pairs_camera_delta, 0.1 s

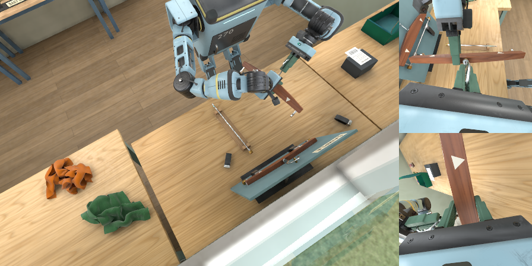R 338 -202 988, 62 -7 78, -51 72 47, 41. L 366 -277 963, -51 72 47, -41 -68 61, 4. Base. Camera 1074, -12 -43 -90

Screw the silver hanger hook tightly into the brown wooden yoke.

R: position x=+0 y=-1 z=-1 grip=-10 | L: position x=-1 y=+1 z=+1 rotation rx=+0.0 ry=-0.4 rz=-0.3 grip=-4 | base forward=+0 left=+0 turn_left=+0.0
